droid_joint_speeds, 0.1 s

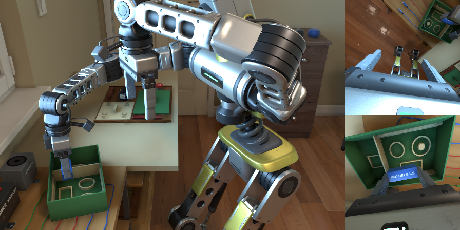R joints 83 19 -85 66 -97 91 54, 546 -102 96, 0 -1 -100, 11 99 -1, 73. L joints 138 33 -106 97 -50 98 -119, 382 132 368, 0 0 -100, 0 -100 0, 110. Torso joints 343. Base. Camera 612 793 698, -38 -80 -46, -90 43 -2

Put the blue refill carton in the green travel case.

[-0.19, -0.54, -0.09, -0.84, -0.11, -0.26, 0.00, 0.43, 0.00, 0.01, 0.00, 0.00, 0.00, 0.00, -0.01, 0.00, 0.000, 0.000, 0.000, 0.00]
